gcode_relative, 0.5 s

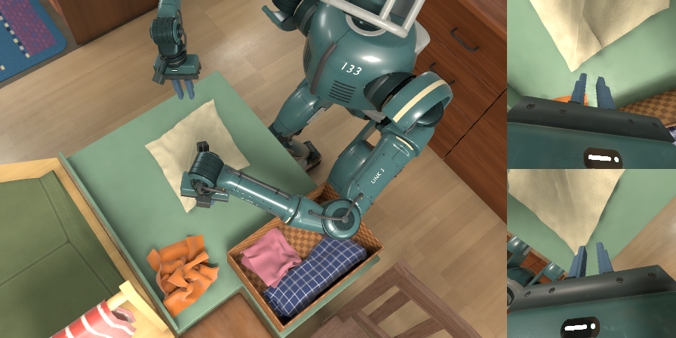R 389 -242 72, 0 27 -96, 72 -67 -19, 19. L 523 43 70, 0 -9 -100, -73 68 -6, 19. Base. Camera 734 437 1212, -28 -31 -91, -79 61 4

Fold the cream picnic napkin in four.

T1 G91 G1 X24.9 Y-9.8 Z-1.2 A2.9 B-6.4 C18.1 S30.5
T2 G91 G1 X-28.3 Y11.2 Z-0.1 A-1.3 B2.2 C18.2 S31.4
